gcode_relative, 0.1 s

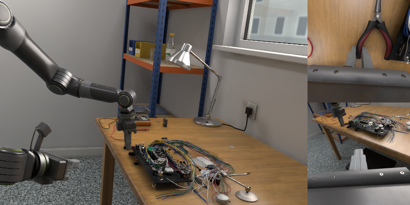R 582 94 127, 7 95 -29, 100 -7 0, 0. L 480 571 13, 7 8 -99, 71 -70 0, 13. Camera 1090 -544 488, -41 89 -21, 90 43 10

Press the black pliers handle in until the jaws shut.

T2 G91 G1 X0.0 Y0.0 Z0.0 A0.0 B0.0 C0.0 S0.1
